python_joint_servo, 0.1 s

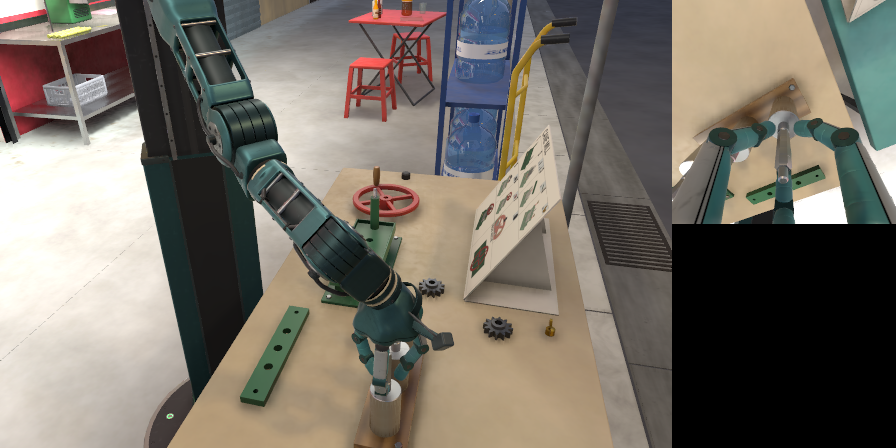R joints -18 41 39 40 -70 98, 557 231 132, 0 0 -100, 0 -100 0, 27, tips 0 -21 153, 19 11 152, -19 11 152. Torso joints 823. Base. Camera 1100 19 719, -84 22 -49, 26 96 -2
arm.servo_j([-0.323, 0.718, 0.676, 0.706, -1.226, 1.706])
arm.gripper.move(0.027)
arm.move_thumb(0.000, -0.021, 0.153)
arm.move_index(0.019, 0.011, 0.152)
arm.move_middle(-0.019, 0.011, 0.152)
torso.move(0.823)
base.move(0.000, 0.000, 0.000)

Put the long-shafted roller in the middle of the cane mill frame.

arm.gripper.move(0.019)
arm.move_thumb(0.000, -0.016, 0.153)
arm.move_index(0.016, 0.009, 0.152)
arm.move_middle(-0.015, 0.009, 0.152)
